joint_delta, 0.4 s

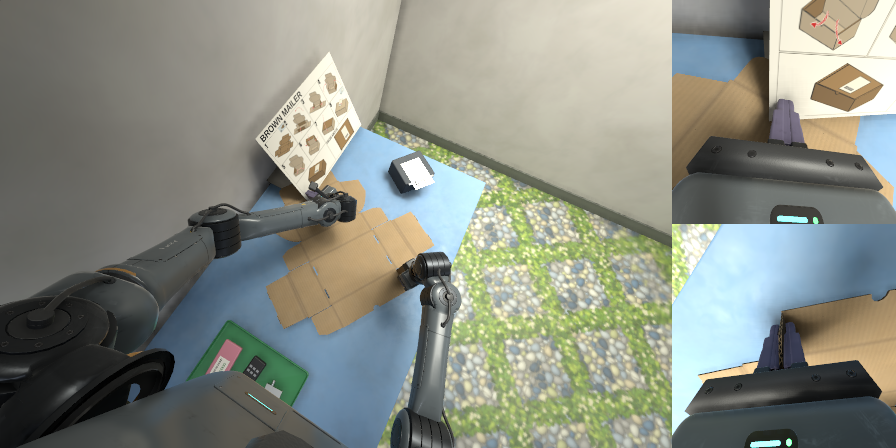R joints 5 -4 -10 83 -24 -91 -23, 432 -112 820, -5 4 -100, -85 53 6, 8. L joints 36 22 -68 60 -2 -92 -52, 539 319 835, 19 77 -61, 97 -22 2, 0. Torso joints 555. Base. Camera 208 26 1662, 31 18 -93, 49 -87 0

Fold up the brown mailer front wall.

R506512486495505505507492 L498516507482498521496501 T499 B500500500
